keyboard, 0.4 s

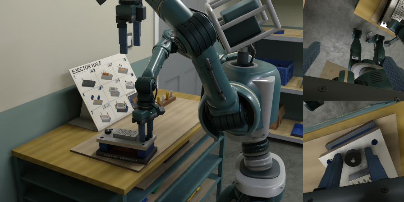R -23 616 1310, 1 100 0, -58 0 -82, 39. L -62 217 1094, 0 100 0, 27 0 96, 110. Base. Camera 713, 0 34 94, 100 0 0

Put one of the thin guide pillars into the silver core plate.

R> r6
